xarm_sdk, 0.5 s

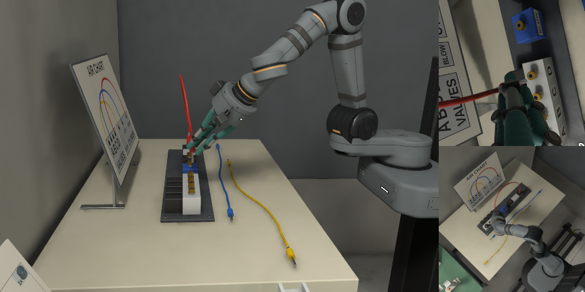R 636 -21 144, 54 -38 -75, -81 -46 -36, 17. Camera 680 992 442, -10 -95 -28, -99 10 3
arm.set_servo_cartesian([636.1, -21.5, 144.2, -154.5, -33.9, -75.7])
arm.set_gripper_position(111)

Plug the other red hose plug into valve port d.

arm.set_servo_cartesian([640.9, -23.7, 129.3, -152.6, -37.1, -76.0])
arm.set_gripper_position(3)
